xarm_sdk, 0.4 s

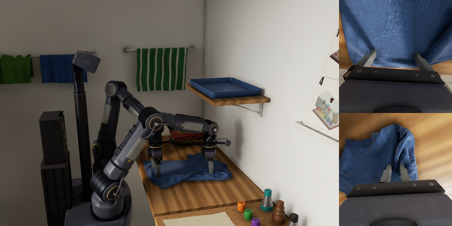R 573 -101 31, 7 0 -100, -36 -93 -3, 24. L 313 0 14, 0 0 -100, 0 -100 0, 110. Base. Camera 62 -1448 729, 21 94 -27, 98 -22 -1
right.set_servo_cartesian([573.0, -101.0, 31.3, -178.5, -3.9, -21.4])
right.set_gripper_position(182)
left.set_servo_cartesian([312.8, -0.1, 14.4, 180.0, 0.0, 0.2])
left.set_gripper_position(846)
base.move(0.0, 0.0, 0.0)

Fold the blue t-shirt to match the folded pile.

right.set_servo_cartesian([572.6, -101.4, 20.3, -178.5, -3.9, -21.8])
right.set_gripper_position(120)
left.set_servo_cartesian([311.8, 0.4, 11.9, 180.0, 0.2, 0.2])
left.set_gripper_position(847)
base.move(-0.2, 0.0, 0.0)
